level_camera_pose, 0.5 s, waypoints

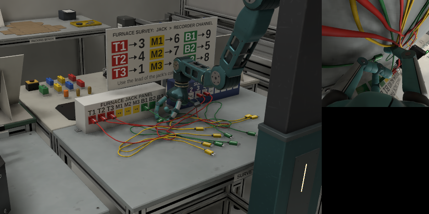R 38 722 1590, -44 74 -50, -50 -67 -55, 47, tips 0 29 107, 28 16 153, -28 16 153. Base. Camera 730, 1 39 92, 100 -3 0
R509681647456574450450433445047t500500500i500500500m500500500 B500500500

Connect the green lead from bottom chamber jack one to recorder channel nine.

R508681646455574450450433445047i501500500
